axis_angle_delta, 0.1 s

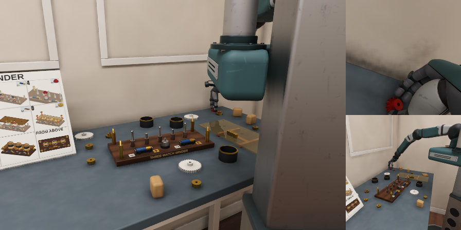R 788 84 22, 1 0 -100, 100 9 1, 25, tips 15 27 124, 24 66 126, 6 67 126. Base. Camera -489 266 385, 95 3 -31, 3 -100 1

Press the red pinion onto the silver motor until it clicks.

position: 0.0 0.0 0.0; gripper: 1.5; thumb: 0.0 0.5 0.0; index: 0.0 -0.6 0.0; middle: 0.0 -0.6 0.0
base: 0.0 0.0 0.0
